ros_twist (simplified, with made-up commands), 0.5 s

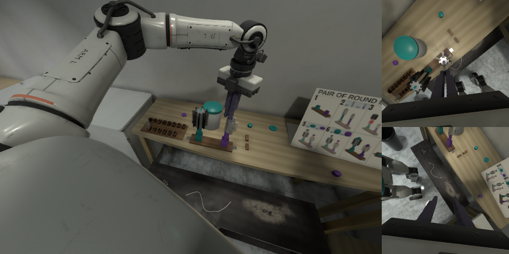R 443 -263 328, 9 28 -96, 95 -32 0, 51. L 538 175 240, 0 0 -100, -18 -98 0, 6. Base. Head 38 46. Camera 134 49 577, 55 43 -72, 61 -79 0

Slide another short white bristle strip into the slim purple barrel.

right_twist: {linear: {x: 0.000, y: 0.000, z: 0.000}, angular: {x: 0.00, y: 0.00, z: 0.00}}
right_gripper: {position: 0.051}
left_twist: {linear: {x: 0.000, y: 0.000, z: -0.069}, angular: {x: 0.00, y: 0.00, z: 0.00}}
left_gripper: {position: 0.000}
cmd_vel: {linear: {x: 0.000, y: 0.000}, angular: {z: 0.000}}
head: {pan: 0.00, tilt: 0.00}
